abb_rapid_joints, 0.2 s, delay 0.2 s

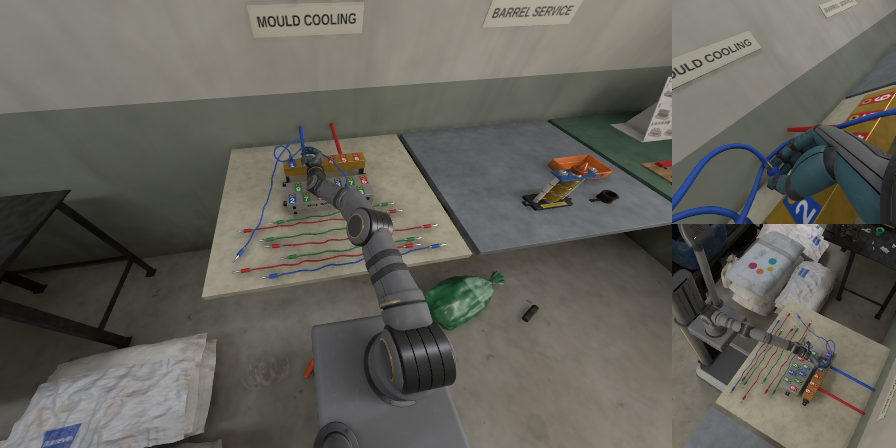R joints -1 78 32 43 18 -30 40, 810 152 148, 79 60 -10, 61 -80 1, 7, tips 11 27 104, 20 47 106, 4 47 105. Torso joints 558. Base. Head -9 52. Camera 13 146 674, 62 -9 -78, -15 -99 0
MoveAbsJ [-0.8,78.2,31.6,42.6,17.8,-30.5,39.8], vmax, fine, tool0;
g_MoveTo 7.0;
Set_thumb [11.3,27.4,104.4];
Set_index [19.8,47.2,105.7];
Set_middle [4.3,46.8,104.9];
Set_torso [558.1];
Set_base [0.0,0.0,0.0];
Set_head [-8.5,51.5];

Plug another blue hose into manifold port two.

MoveAbsJ [-1.6,80.2,31.4,40.7,17.5,-30.9,40.1], vmax, fine, tool0;
g_MoveTo 0.0;
Set_thumb [18.5,67.5,80.0];
Set_index [15.6,26.5,95.1];
Set_middle [3.8,28.5,93.3];
Set_base [0.2,0.0,0.0];
